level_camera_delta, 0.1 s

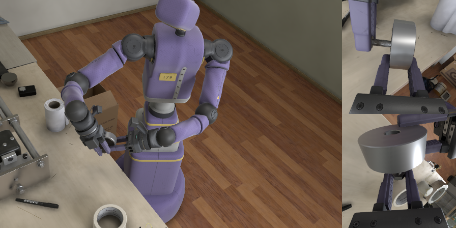R -66 943 781, 49 87 -6, 87 -49 4, 18. L -36 961 828, -94 35 -1, 0 5 100, 26. Camera 1063, 11 69 72, 99 -16 0

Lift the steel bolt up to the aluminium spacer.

R500500500500500500482 L500499495500500500474
